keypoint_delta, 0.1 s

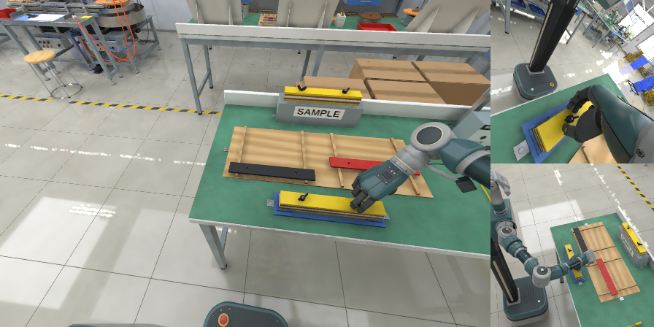R 339 514 265, -1 100 1, -90 0 -43, 29, tips 15 25 125, 24 69 126, 6 68 125, -10 40 66, -22 39 60. Base. Camera 573, 0 78 63, 100 0 0

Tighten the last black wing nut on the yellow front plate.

R500500500491500495511500505t500506500i500494500m500491500r500500500l500500500 B500500500
